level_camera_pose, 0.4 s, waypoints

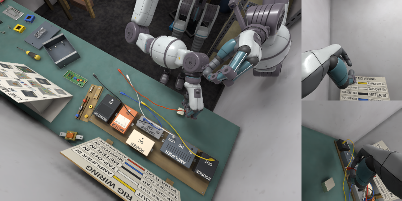R 192 709 186, -25 94 -25, 22 -20 -96, 0, tips 25 44 133, 27 70 136, 9 56 79. L 155 340 179, -71 52 -47, 3 70 72, 5, tips 24 -40 133, 27 -77 135, 8 -54 93. Base. Camera 1650, 2 94 33, 100 -3 0
R548677297475594475522480404000t500500500i500500500m500500500 L539585295429552453503570572005t500500500i500500500m500500500 B500500500

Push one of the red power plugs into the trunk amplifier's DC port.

R550675283455583466546489412000t501508497i502493496 Lt500501500m501500500
